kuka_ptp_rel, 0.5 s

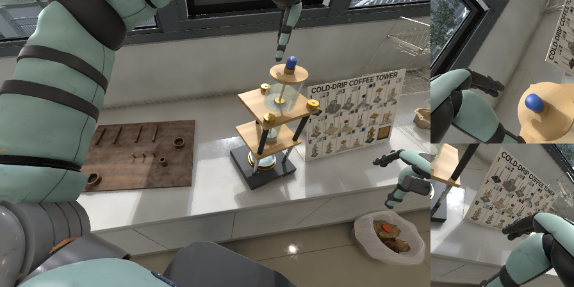R joints 64 84 -44 143 95 -99 107, 398 -228 1053, 0 1 -100, 100 0 0, 81, tips 13 -10 103, 18 89 104, 3 90 105. L joints 113 46 -65 89 114 -113 107, 536 47 1235, 0 -4 -100, -100 -5 0, 81, tips 13 7 104, 20 -86 106, 5 -87 106. Torso joints 262. Base. Head 22 45. Camera 123 28 1384, 58 27 -77, 37 -93 -4

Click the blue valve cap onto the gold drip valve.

R: PTP_REL {A1 -0.24, A2 0.18, A3 0.12, A4 -0.07, A5 -0.13, A6 0.32, A7 -0.30}
L: PTP_REL {A1 -1.71, A2 17.08, A3 -1.22, A4 13.89, A5 4.68, A6 -1.35, A7 4.62}
L: GRIP(80.3)
L: SET_index({index_x 0.2, index_y -2.6, index_z -1.0})
